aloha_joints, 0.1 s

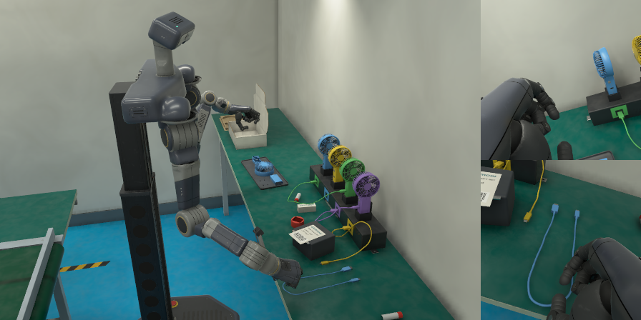R joints 64 14 -13 76 47 -85 -48, 398 -392 55, -2 41 -91, 100 5 0, 4, tips 18 33 106, 18 61 108, 6 43 74, -10 40 66, -22 39 59. L joints 10 -3 51 137 48 -89 -15, 351 349 305, 44 -16 -89, -87 -34 -36, 17, tips 17 -25 106, 17 -70 108, 6 -44 74, -10 -41 66, -21 -39 60. Torso joints 693. Base. Camera 221 -1561 1051, 3 90 -43, 100 -5 -4
[0.180, -0.049, 0.893, 2.396, 0.841, -1.560, -0.264, 0.18, 0.017, -0.025, 0.106, 0.017, -0.070, 0.108, 0.006, -0.044, 0.074, -0.010, -0.041, 0.066, -0.021, -0.039, 0.060, 1.124, 0.250, -0.233, 1.326, 0.813, -1.484, -0.841, 0.04, 0.018, 0.033, 0.106, 0.018, 0.061, 0.108, 0.006, 0.043, 0.074, -0.010, 0.040, 0.066, -0.022, 0.039, 0.059, 0.693, 0.000, 0.000, 0.000]

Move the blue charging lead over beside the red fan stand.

[0.180, -0.049, 0.893, 2.396, 0.841, -1.559, -0.264, 0.17, 0.017, -0.025, 0.106, 0.017, -0.070, 0.108, 0.006, -0.044, 0.074, -0.010, -0.040, 0.066, -0.021, -0.039, 0.060, 1.109, 0.249, -0.248, 1.239, 0.817, -1.466, -0.956, 0.06, 0.018, 0.032, 0.105, 0.018, 0.062, 0.108, 0.006, 0.043, 0.075, -0.010, 0.040, 0.066, -0.022, 0.039, 0.060, 0.693, 0.000, 0.000, 0.000]
